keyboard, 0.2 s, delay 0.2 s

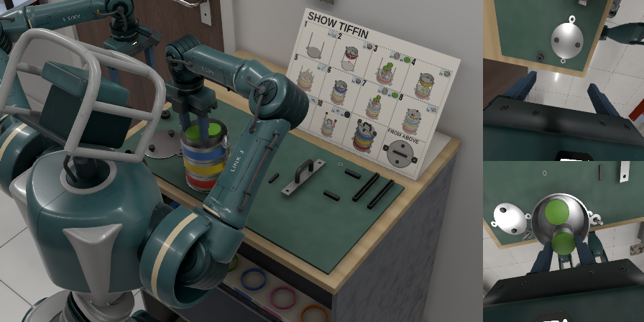R -161 999 1191, 0 100 0, 78 -1 -62, 43. L -318 979 1378, 0 100 0, -65 0 -76, 100. Base. Camera 1177, -4 68 73, 100 6 0

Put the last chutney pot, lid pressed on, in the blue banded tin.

R> f7 x11
